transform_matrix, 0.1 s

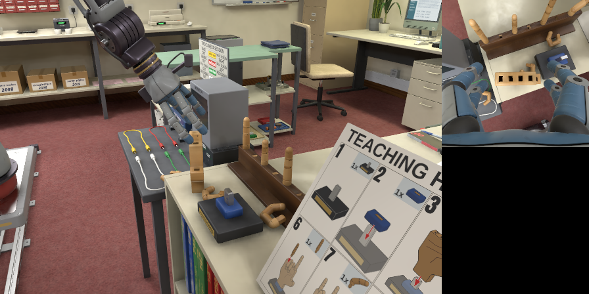R 763 -39 170, 55 -18 -82, -31 -95 1, 107, tips 18 -62 147, 18 61 147, -18 61 146, -18 -61 147. Camera 529 -791 460, 34 85 -41, 93 -37 -1
matrix: 0.780 -0.307 0.546 0.763 -0.248 -0.952 -0.181 -0.039 0.575 0.005 -0.818 0.170; gripper: 0.107; thumb: 0.018 -0.062 0.147; index: 0.018 0.061 0.147; middle: -0.018 0.061 0.146; ring: -0.018 -0.061 0.147

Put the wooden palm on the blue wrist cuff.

matrix: 0.779 -0.308 0.546 0.765 -0.249 -0.952 -0.181 -0.041 0.575 0.006 -0.818 0.163; gripper: 0.105; thumb: 0.018 -0.058 0.147; middle: -0.018 0.059 0.146
